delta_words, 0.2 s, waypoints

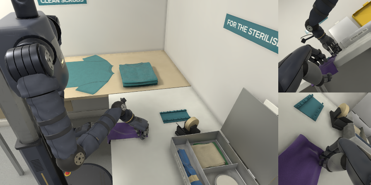R 1 742 702, 0 100 0, 100 0 6, 0, tips 15 38 125, 22 52 126, 4 50 127, -13 48 122, -28 50 109. L -218 751 687, 83 56 4, -56 83 -3, 34, tips 15 -22 124, 21 -71 126, 4 -72 125, -12 -72 122, -28 -74 109. Base. Camera 1611, -1 56 83, 100 1 0

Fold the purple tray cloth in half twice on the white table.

R right 1 open 26t500483499i499519500m500520499r499525502l499524501 L right 0 close 1t500500500i500500500m500500500r500500500l500500500 B500500500
